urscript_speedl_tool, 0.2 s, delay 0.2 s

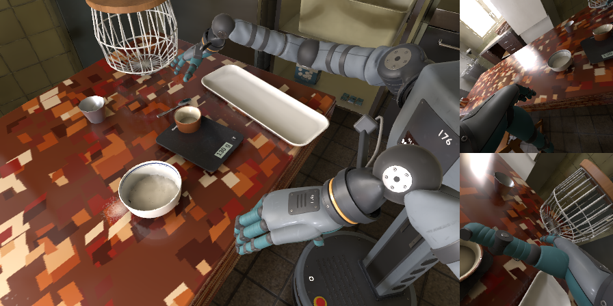R -104 597 845, 6 100 3, -86 4 51, 96, tips 122 1 31, 24 126 113, 5 153 102, -17 145 98, -38 123 85. L 80 451 227, 0 100 0, 99 0 -15, 96, tips 15 12 123, 21 -106 124, 4 -106 125, -13 -107 122, -28 -104 102. Camera 1443, 0 75 66, 100 0 0

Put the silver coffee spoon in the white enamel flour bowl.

speedl(in_tool([0.076, 0.054, -0.010, -0.04, 0.10, 0.45]), a=5) # right
rq_move(1) # right
set_thumb([0.000, 0.000, 0.000]) # right
set_index([0.000, 0.000, 0.000]) # right
set_middle([0.000, 0.000, 0.000]) # right
set_ring([0.000, 0.000, 0.000]) # right
set_little([0.000, 0.000, 0.000]) # right
speedl(in_tool([0.000, 0.000, 0.000, 0.00, 0.00, 0.00]), a=5) # left
rq_move(0) # left
set_thumb([0.000, 0.000, 0.000]) # left
set_index([0.000, 0.000, 0.000]) # left
set_middle([0.000, 0.000, 0.000]) # left
set_ring([0.000, 0.000, 0.000]) # left
set_little([0.000, 0.000, 0.000]) # left
